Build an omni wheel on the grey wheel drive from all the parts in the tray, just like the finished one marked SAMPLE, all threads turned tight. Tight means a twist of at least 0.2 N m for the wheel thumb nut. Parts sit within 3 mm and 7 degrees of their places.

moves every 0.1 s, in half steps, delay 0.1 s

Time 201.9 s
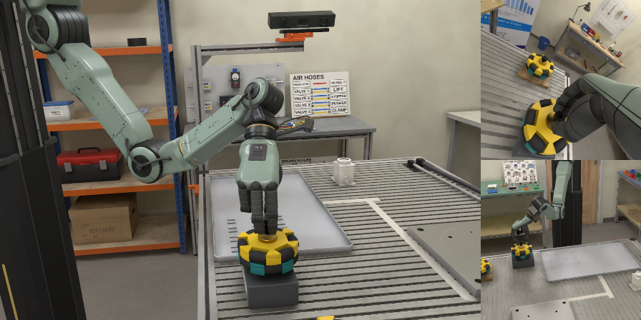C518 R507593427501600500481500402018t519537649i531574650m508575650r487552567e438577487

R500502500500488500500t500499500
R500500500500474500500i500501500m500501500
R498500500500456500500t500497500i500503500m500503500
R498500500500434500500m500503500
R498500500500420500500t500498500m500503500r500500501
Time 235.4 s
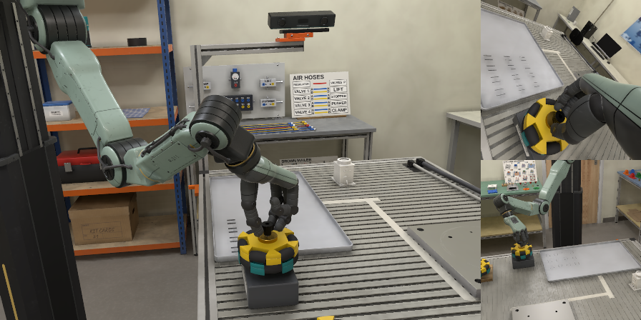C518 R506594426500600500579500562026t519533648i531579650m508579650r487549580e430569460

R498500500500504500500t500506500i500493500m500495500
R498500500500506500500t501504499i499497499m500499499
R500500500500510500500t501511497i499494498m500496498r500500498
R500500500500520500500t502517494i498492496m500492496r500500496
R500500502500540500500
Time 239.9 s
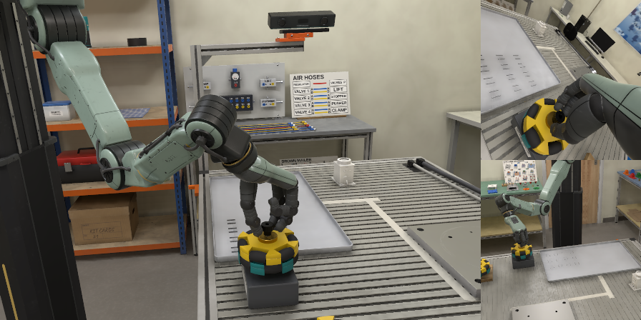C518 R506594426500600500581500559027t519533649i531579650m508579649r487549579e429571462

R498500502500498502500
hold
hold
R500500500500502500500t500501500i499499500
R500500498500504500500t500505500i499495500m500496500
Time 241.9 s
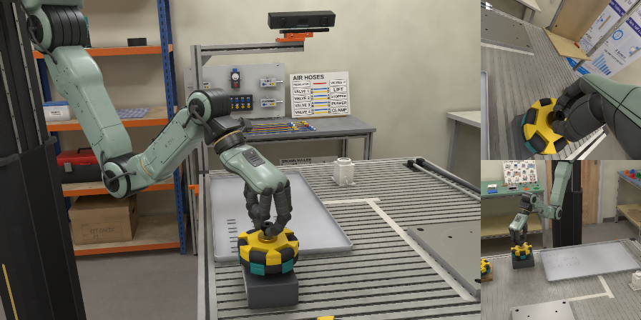C518 R506594427500600501569500428015t518539648i531573650m508573649r487549571e422585483

R504500502500584502500
R504500502500586502500
R504500502498586502500t505517495r499502499
R504500500498586502500
R504500500500568502500
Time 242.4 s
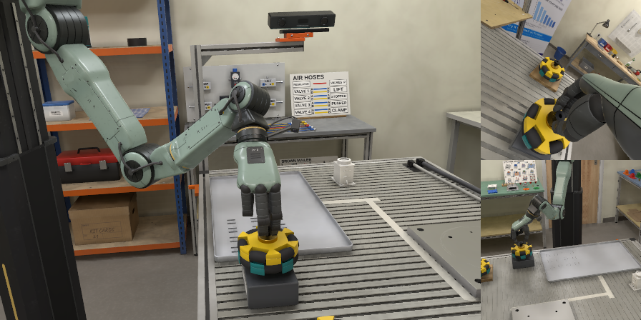C518 R506594427501600500494500400015t518539648i531573650m508573649r486551568e433580488

R504498500500532502500
R502498500
R502500500500500502500
hold
hold
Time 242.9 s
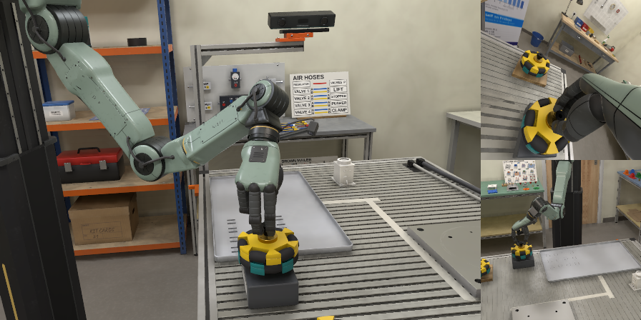C518 R506594427500600500472500404015t519539648i531573650m508573649r486552568e440576487

R502500500500496502500t502509498i499495499m500497499
R502500500500492502500t500499500i500499500m500499500
R502500500502492500500i500501500m500501500
R502500500502490500500
R502500500500476500500t501500500i500501500m500501500
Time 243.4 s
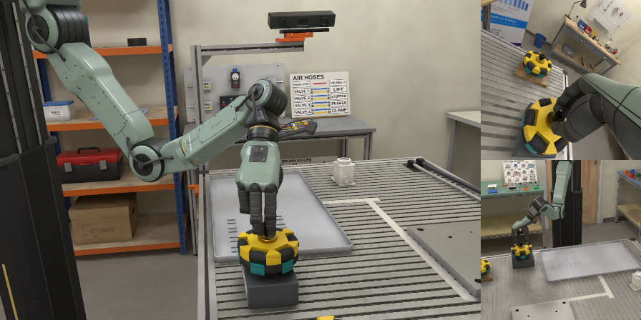C518 R506594427500600500476500403019t518537649i531575650m508575649r486552568e439576487

R500500502500458500500t500499500i500501500m500501500
R498500500500438500500t500497500i500504500m500504500
R498500500500422500500
R498500500500418500500
R498500498500418498500r500498505
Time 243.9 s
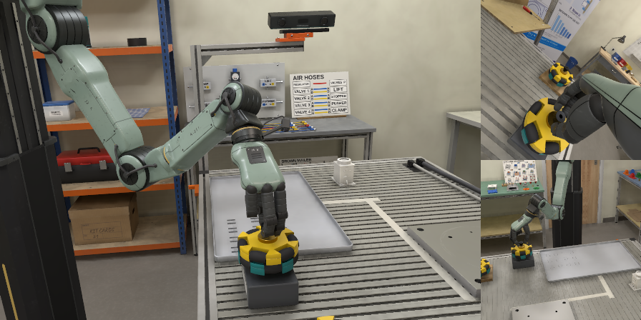C518 R507594427499600500530500405025t519534649i531578650m508579649r486552568e430582487

R498500498502418498500t501499500r501497508
R498500498502418500500r501497508
R498500498502418498500r500499506
R500502498502418498500r500500504
R500502498502418500500
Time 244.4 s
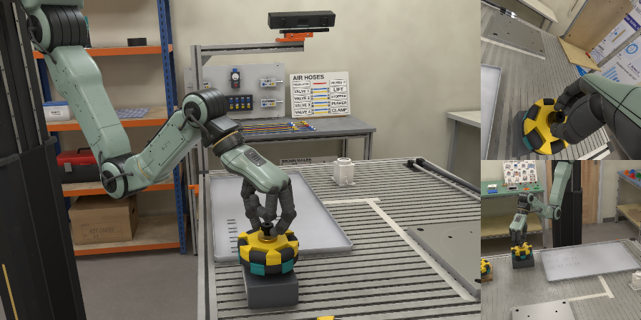C518 R506594427499600500589500455026t519533648i531579650m508579649r486548577e422584481

R500500498502416500500
R500500498502416500500r500500501
R500500496502416500500
R500500496502414500500
R500498498502418500500
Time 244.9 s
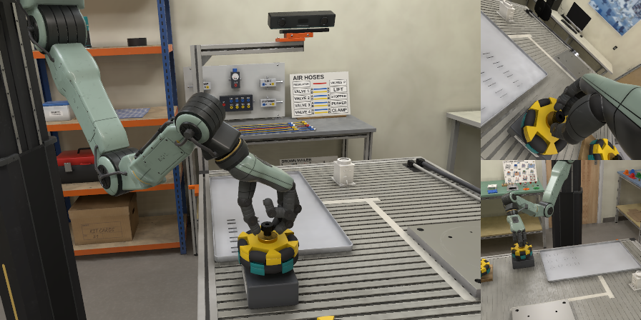C518 R506594426500600499594501534026t519533648i531579650m508579649r487549580e425577468

R498498500502448502500
R498498500502480502500
hold
hold
R500500500502504500500t500501500i500497499m500499500
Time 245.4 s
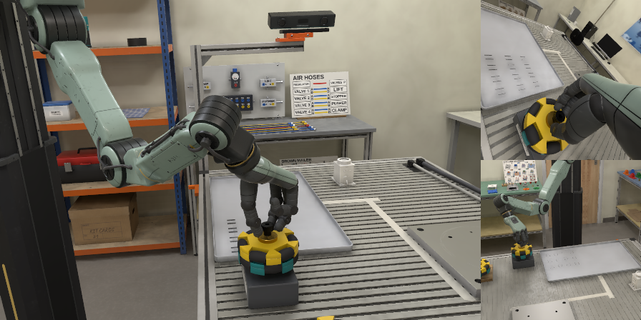C518 R506594426500600500578500562026t519533648i531579650m508579649r487549580e430569460

R502500500500506500500t500504500i500494499m500496500
R500500500500506500500i500495500
R500500502500506500500t500504500i500501500m500496500
R498500502500508500500t500501500m500496500
R498500500500514500500t500499500m500496500
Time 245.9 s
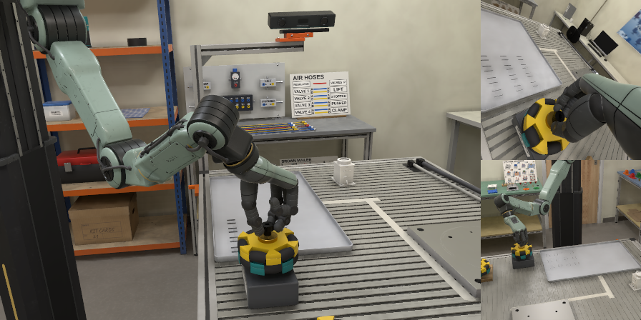C518 R506594426500600500582500558020t519536649i531576650m508575650r487549580e430570461

R500500500500532500500t501506498i499495499m500498499r500500499
R500500502500550500500t502512497i499492499m500496498r500500496
R498500502500568500500t502518495i498490498m500493497
R498500502500580500500t503518495m500493497r500500496
R500500504498584500500i499491498m499492497r500500497
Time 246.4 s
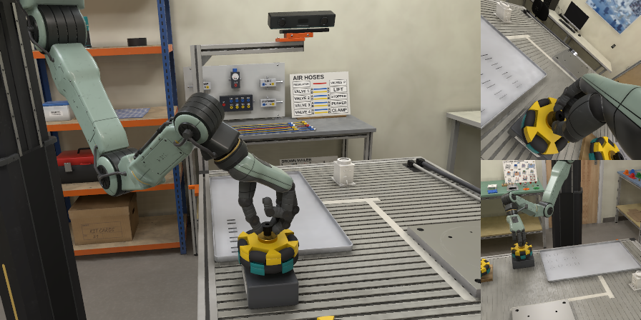C518 R506594426500600501599500515016t518539648i531574650m508573649r487549576e425577468

R502500504498584500500i499490497r500500497
R502500502498584500500r500500497
R500500502498582500500t504517495r500501497
R502500504498582500500
R502500502498582502500r500501497
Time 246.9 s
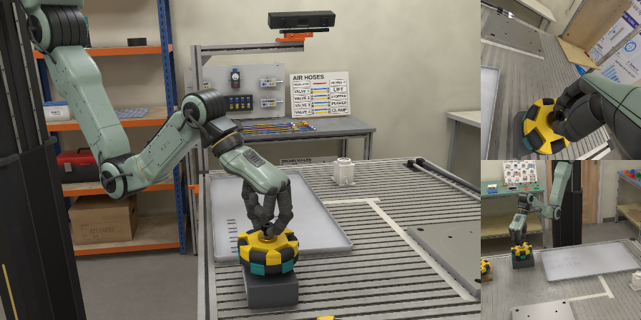C518 R506594427500600501580500440015t518539648i531573650m507573649r487549571e421585481

R502500502500584502500
R502500502500586502500
R502500502498586502500r500501498
R504500502498586502500
R504500502498586502500
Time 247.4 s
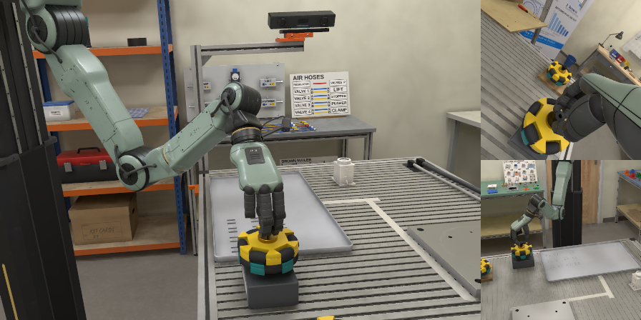C518 R506594427501600501511501401015t518539648i531573650m507573649r487551568e430582487

R504500502498566502500
R502500502500532502500
hold
Rt505518495r500501500
Rt505515496i498492498m500494498
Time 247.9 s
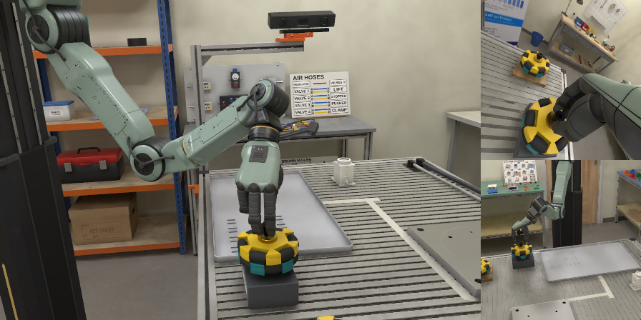C518 R506594427500600500472500404015t518539648i531573650m507573649r487551567e440575487

Rt505512497i498494498m500496498
R502500500t503509498i499495499
R502500500500496500500t501503499i500498499m500498499
R502500500500494500500t499500500i501500500m500499500
R502500500500492500500t499500500m500501500
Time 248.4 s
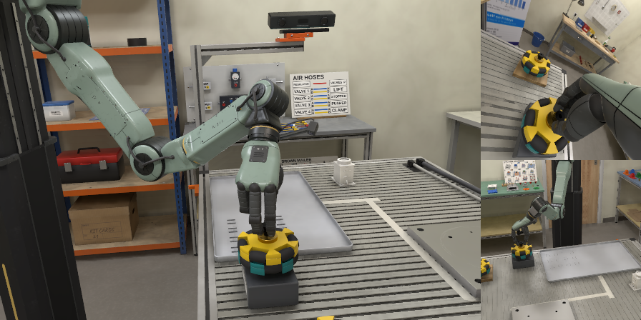C518 R506594427500600500474500404017t518538648i531574650m507573650r487552567e440576487

R502500500500488500500t500499500i500501500
R500500500500476500500m500501500
R500500500500460500500t500497500i500503500m500503500
R500500500500440500500t500496500i500503500m500504500
R498502500500424500500m500504500
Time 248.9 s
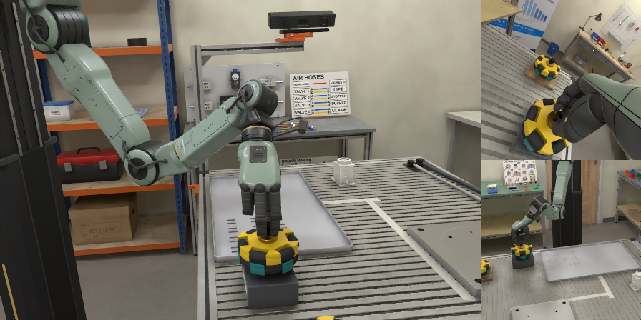C518 R507594427500600500499500400022t518535649i532577650m507577650r487552567e436578488

R496500500500416500500t500499500r500499501
R496500498502416498500t501500500r500498506
R498500498502418498500i499501500m501500500r500497508
R500500498500418498500r500497508
R500500498500418498500t501500500r500499506
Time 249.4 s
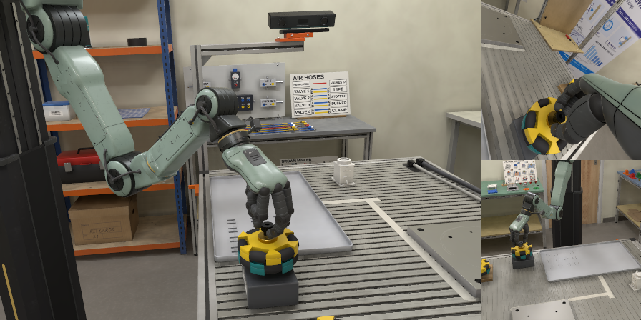C518 R506594427499600500565501424027t518533649i531579650m507579650r487549573e424585485

R498500498502418500500r500500504
R498500498502418500500
R500500498502416500500
R500500498504416500500r500500501
R500500496504416500500
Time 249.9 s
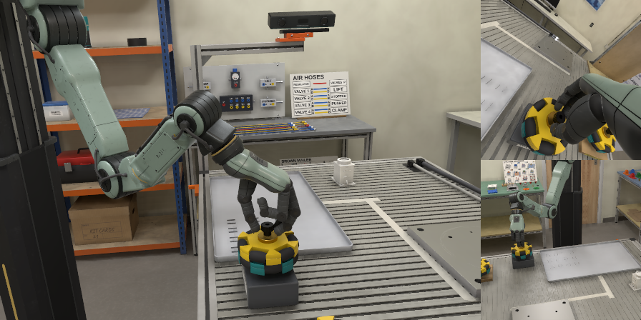C518 R506594427499600499600501493027t519533649i530579650m508579650r487548579e422581474

R500500496502414500500
R500498498502418500500
R498498500502448500500
R498498500502482500500
hold
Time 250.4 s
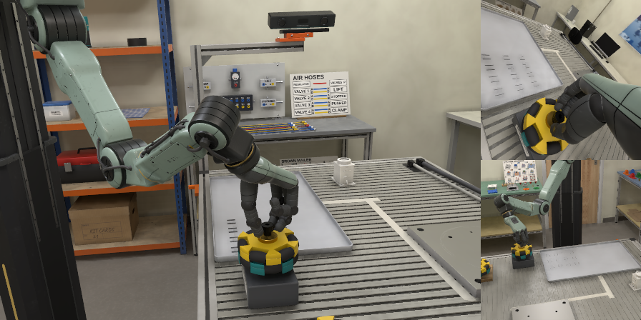C518 R506594426500600500580500560027t519533649i530579650m508579650r487548580e430570461

hold
hold
hold
Rt500503500i500496500m500497500
R500500500500504500500t500505500i500494500m500495500
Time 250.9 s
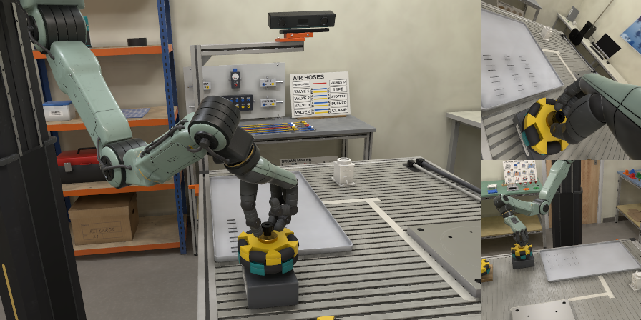C518 R506594426500600500579500561027t519533649i530579650m508579650r487548580e430569461

R500500502500506500500i500494500m500495500
R500500502500506500500t500504500i500495500m500495500
R500500500500508500500t501503499i500498499m500499499
R500500500500514500500t502510497i499495498m500496498r500500498
R498500500500532500500t502517495i499492497m499493497r500500496
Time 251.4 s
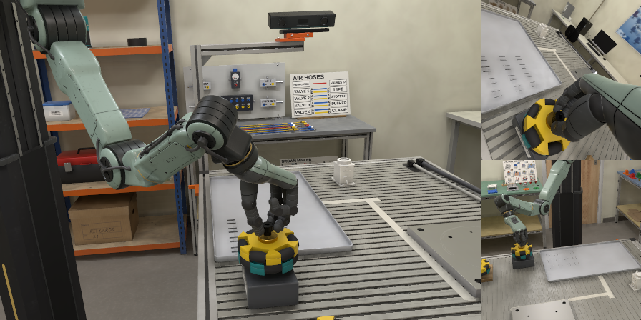C518 R506594426500600500583500556018t519537649i531574650m508575650r487548580e429570461

R500500500500550500500t502519494i499491497m499492497
R500500502500568500500i498490497m499492497r500500496
R500500504500580500500m500492497r500500497
R500500504498584500500t503518495r500500497
R500500502498584500500r500501497
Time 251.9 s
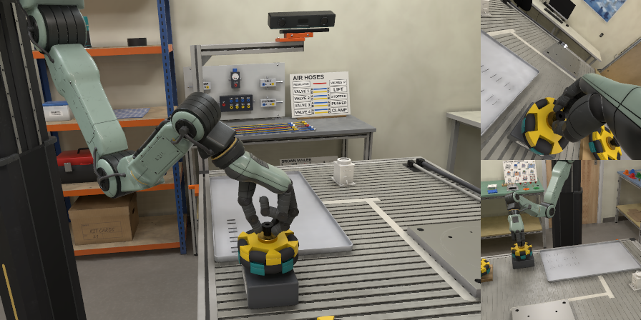C518 R506594426500600501600500499015t518539648i531573650m507573649r487548574e423579471

R500500502498584500500
R502500502498582500500r500501497
R502500502500582502500
R502500502500582502500t504518494r500501497
R502500502498584502500
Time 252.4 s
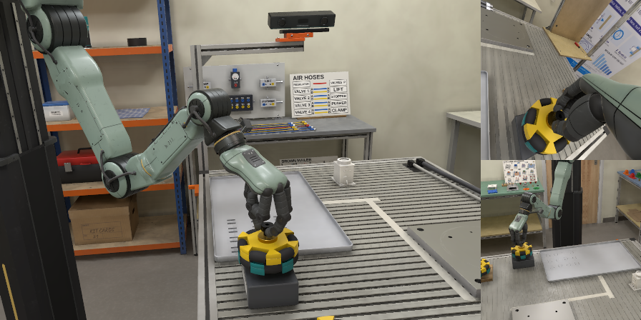C518 R506594427500600501569501428015t518539648i531573650m508573649r487550570e422585483

R502500502498584502500
R504500502498586502500m500493497r500501499
R504500502498586502500
R504500502500586502500
R504500502500568502500
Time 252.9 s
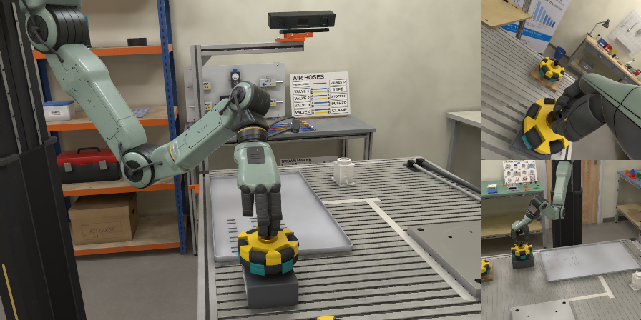C518 R506594427501600500494500400015t519539648i531573650m508573649r487551567e433580488

R502500500498532502500
hold
hold
R502500500502496502500t503513496i499492498m500494498
R502500500502494502500t501504499i500497499m500498499
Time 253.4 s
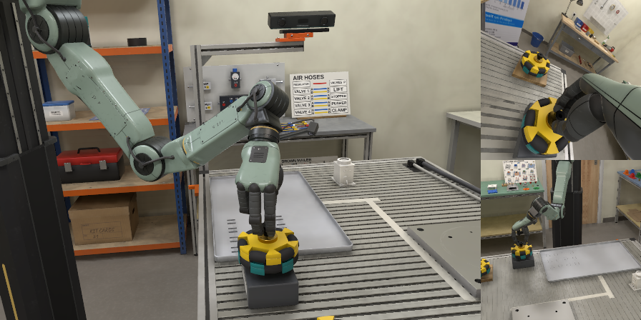C518 R506594427500600500472500404015t519539648i531573650m508573649r487551567e440576487

R502500500500492500500t500499500i500501500m500501500
R502500500500488500500
R502500502500476500500m500501500
R500500502500460500500t500499500i500501500m500501500
R498500500500440500500t500497500i500503500m500503500
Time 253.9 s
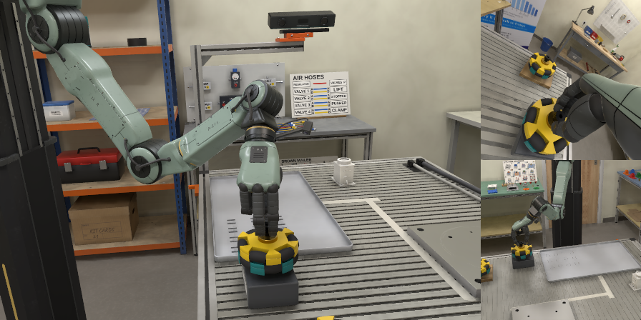C518 R507594427500600500488500401019t519537648i531575650m508575650r487551567e438577488

R498500500502422500500t500496500i500505500m500504500
R498500500502416500500i500503500
R498500498500416498500t500499500m500501500r500499502
R498502498500418498500r500499506
R498502498502418498500t501500500r500497508
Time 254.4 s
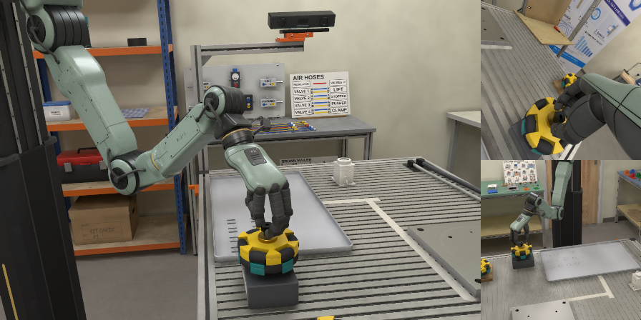C518 R506594427499600500559500419027t519534648i531579650m508579650r487551568e425584486

R498500498502418498500r500498508
R498500498502418500500r500499506
R500500498502418500500r500500504
R500500498502418498500
R500500498502416500500
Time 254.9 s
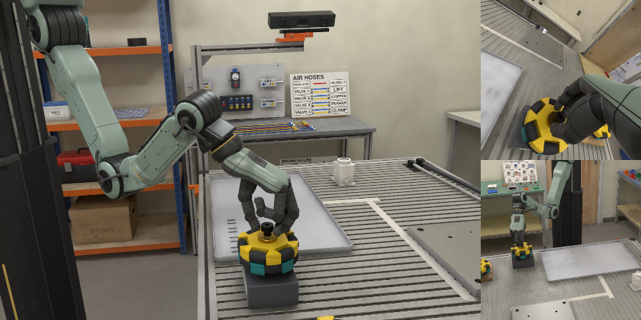C518 R506594427499600499599501485026t519534648i531579650m508579650r487548579e422583477

R500500498502414500500
R500500496502414500500
R500500498502418502500
R500498498502448502500
hold
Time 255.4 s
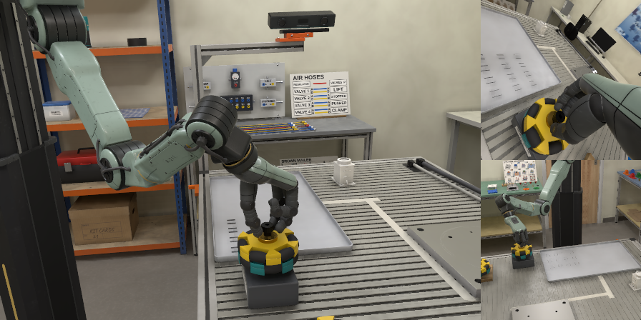C518 R506594426500600499581501559026t519534648i531579650m508579650r487548579e429571462

R496498502502498500500
R498498502
Ri500497500m500499500
R500502500500502502500t500504500i500494500m500495500
R500500500500504502500i500494500
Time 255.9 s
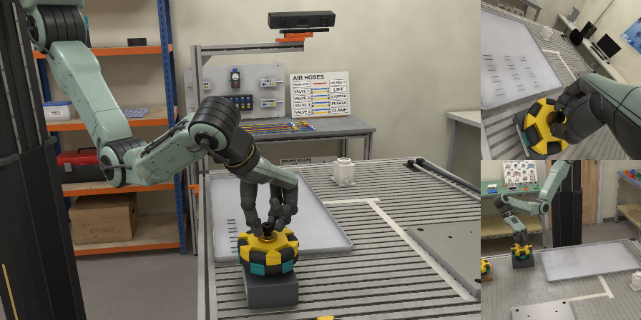C518 R506594426500600500579500561025t519534648i531578650m508578650r487548579e430569461

R500500500500506500500t500504500i500494499m500495500
R500500500500506500500t500499500i500498499m500499500
R498500500500508500500t500505499i499496499m500498499r500500499
R498500500500514500500t501511497i498493498m500495498r500500497
R500500500500530500500t502517495i498491497m500493496r500500496
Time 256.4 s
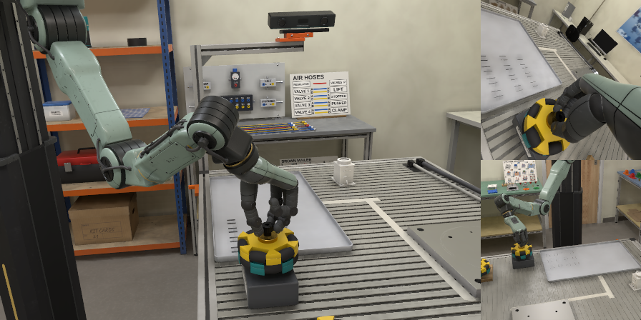C518 R506594426499600500583500556018t519537648i531573650m508574650r487548579e430570461

R500500500500548500500m500493497
R500500502500566500500t502516495i498490497m500492497r500500497
R500498502498580500500t502517495i498489497r500500497
R500498502498584500500i498490497r500500497
R500500502498584500500r500501497
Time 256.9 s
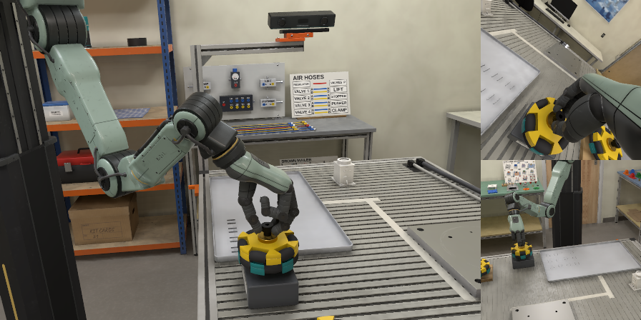C518 R506594427499600501600501501015t519538648i531572650m508573649r487549573e423579471

R500500502498582500500r500501497
R500498502498582500500
R500500502498582500500t504517495r500501497
R500500502498582500500
R500500502498582502500
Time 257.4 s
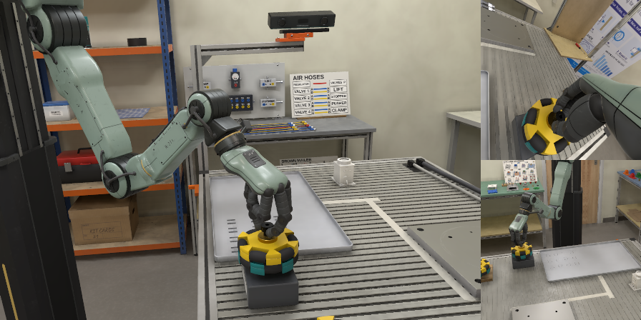C518 R506594427500600501570500429015t519538648i531572650m508573650r487550569e422585483

R500500502500584502500r500502499
R500500502500586502500
R502500502500586504500
R502500502500586504500
R502498502498570502500
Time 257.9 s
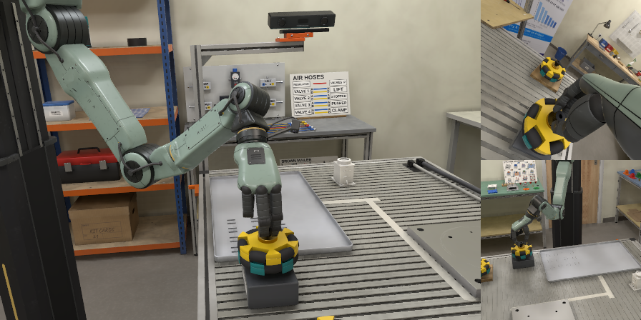C518 R507594427501600501495501400015t520538648i531572650m508573649r487552567e433580488

R500498502498534502500
R500498502500508502500
Rt503515496i499491497
Rt502511497i499493498m500494498
hold
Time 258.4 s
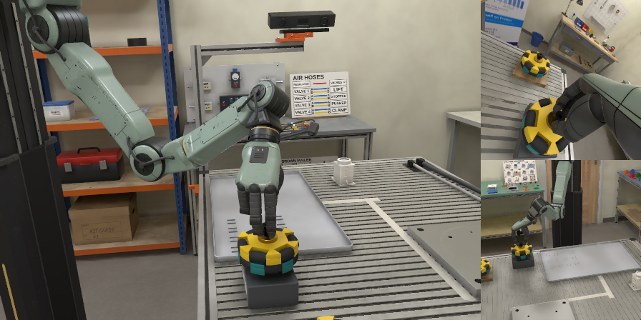C518 R507594427500600500472500404016t519538648i532572650m508573650r487552567e440576487

hold
R500498502
R500498504
hold
Rt503513496i498491497m499492496
Rt503515495i498490497
Rt502513496i498492497m499493497
R500498502502498500500t501505499i499497499m500498499
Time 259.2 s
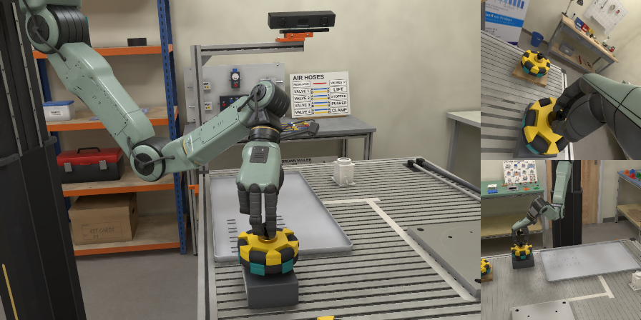C518 R507594427500600500472500404015t520539648i532573650m508573650r487552567e440576487

R500498502502494500500t500499500i500501500m501500500
R500498502500492500500t500499500m501501500
R500498502500490500500t500499500
R500500502500478500500t500499500i500501500m500501500
R500500502500462500500t500497500i500502500m500502500
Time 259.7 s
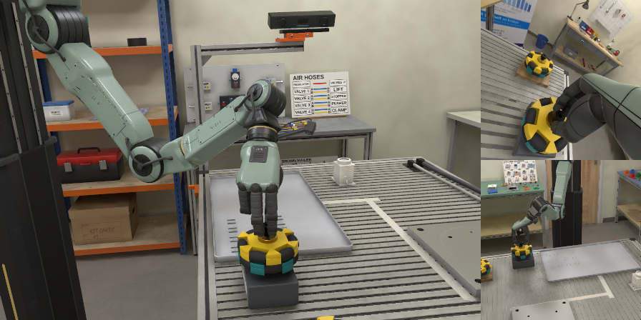C518 R507594427500600500478500403019t520537648i532575651m508576650r487552567e439576487

R500500500500440500500t500496500i500504500m500504500
R498500500500424500500t500497500m500504500
R498500500500418500500t500499500i500501500
R498500498500416498500i499501499m500500499r500498505
R498500498502418498500r500499506
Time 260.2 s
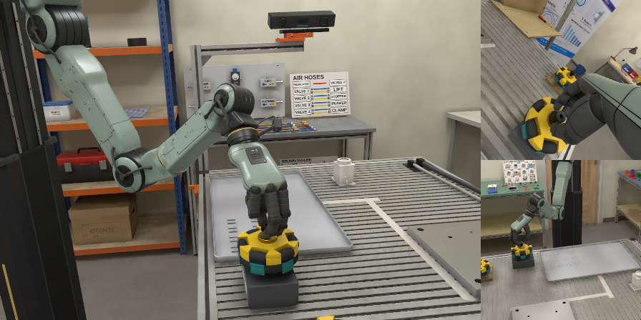C518 R507594427499600500544500410027t520534648i532579651m508580650r487552568e428583487

R498500498502418498500m500499500r500499506
R498500498502418498500t500499500r500499506
R498502498502418500500r500498505
R498502498502418500500r500498505
R498500496502418498500
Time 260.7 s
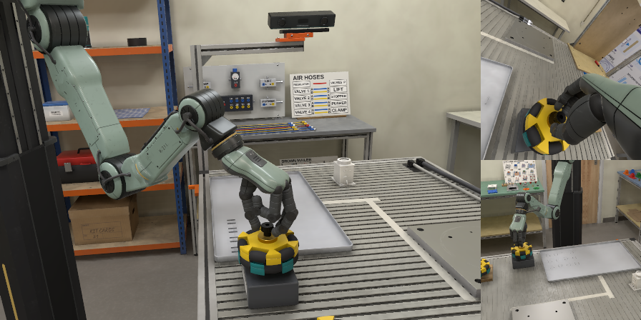C518 R506594427499600499595501468027t520533648i531580650m508579650r487549578e421584480

R500500496502416500500
R500500496502416500500
R500500498502414500500
R500500498502416500500
R500498498502444502500
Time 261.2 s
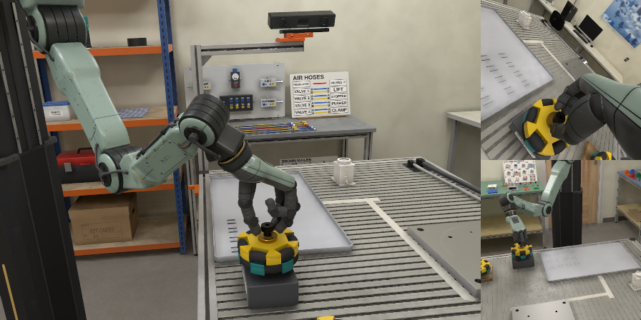C518 R506594427500600499588500547028t520533648i531580650m508579650r487548580e427575465

R498498500502480502500
hold
R498500500502500500500
R500500500
Rm500499500
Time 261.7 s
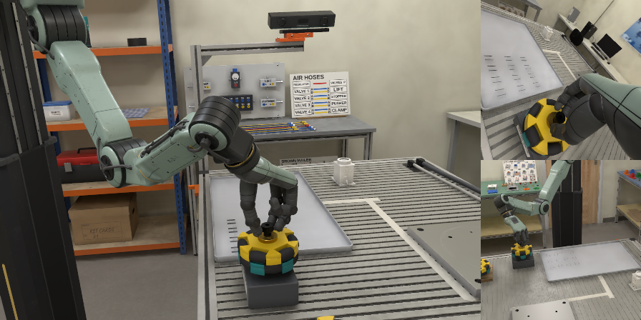C518 R506594427500600500579500562028t520533648i531580650m508579650r487548580e430569461

R500500500500502500500t500503501i500496501m500495500
R500500500500504500500t500507501i500496501m500495500
R500500502500506500500t500504500i500495500m500494500
R500500502500506500500t500505500i500494500m500495500
R500500500500508500500t501506498i499496499m500497499
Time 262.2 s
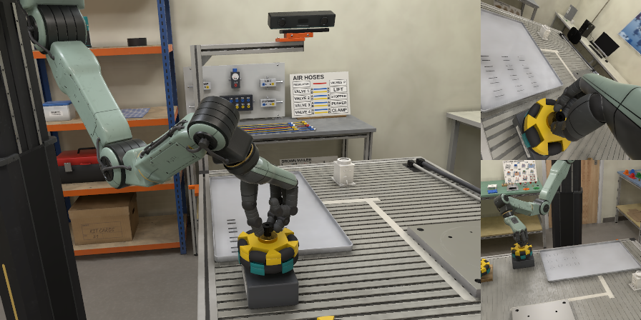C518 R506594427500600500580500559020t519536649i531576651m508575650r487548580e430570461

R500500500500512500500t501514496i499494498m500495497r500500497
R500500500500528500500t502520493i498492496m499492495r500500496
R500500502500546500500t502518494i499493497m499492496
R500498502498564500500t501514496i499494498m499494497r500500496
R500498502498580500500t502515495i499493498m500493497
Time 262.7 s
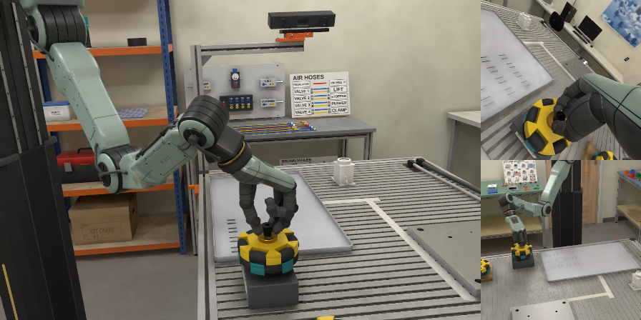C518 R506594427500600501594500534015t519539648i531573649m508573649r487548576e427574465

R500498502500586500500t502517495i499492498m500492497r500500497
R500498502500584500500t502518495r500501497
R500498502498582500500r500501497
R500498504498582500500r500501497
R500500504498582500500
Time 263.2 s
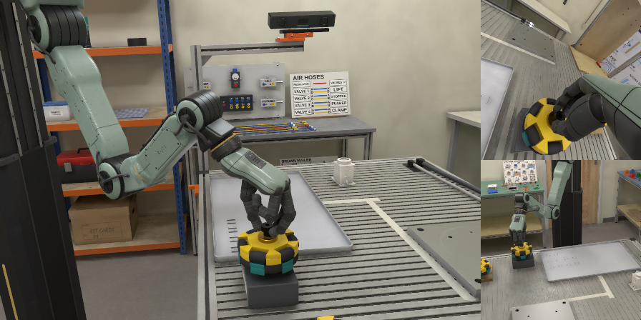C518 R506594427500600501590500456015t519539648i531573650m508574650r487549571e421584479

R502500502498582502500m500490496r500501498
R502500502498584502500
R502500502498584502500
R502500502500586502500r500502499
R502500502500586502500
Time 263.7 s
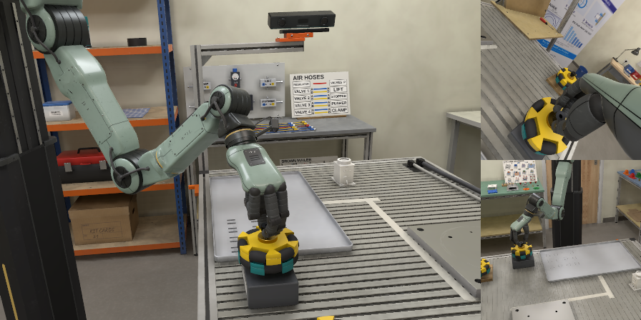C518 R506594427501600501530500405015t519539648i531573650m509574650r487550568e427584487

R502498502500586502500
R502498502498574502500
R500498502498540504500
R500498502
Rt503515495m499491496
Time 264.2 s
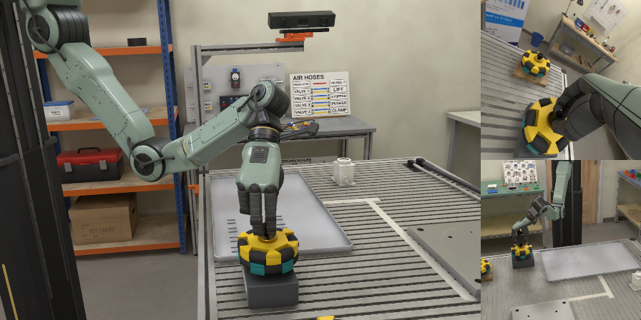C518 R507594427500600500472500404015t519539649i531573650m509574650r487552568e440576487

Rt502511497i499494498m499493497
Rt501507498i499496499m500496498
R500498502500496500500t500501500i500499500m500499500
R500498502502492500500t499500500i499500500m501500500
R500500502502492500500t500499500i500500499m500501500
